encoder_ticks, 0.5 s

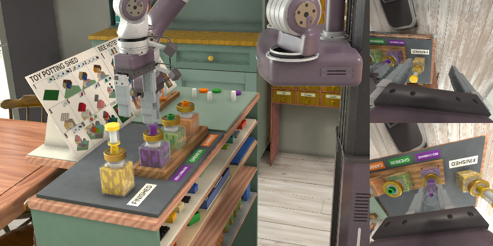R joints -43 57 18 58 0 48 55, 441 167 1036, -1 0 -100, 21 98 -1, 31. L joints 30 23 22 93 0 41 -50, 415 395 1153, 1 0 -100, 34 94 0, 94. Torso joints 902. Base. Camera 120 1489 1534, 16 -92 -36, -99 -15 -4
1559,2701,2247,2704,2053,2592,2673,31,2390,2313,2296,3111,2052,2515,1477,94,902,0,0,2048

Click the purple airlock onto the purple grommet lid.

1558,2692,2249,2710,2046,2589,2680,19,2390,2311,2297,3114,2052,2512,1477,94,903,0,0,2048
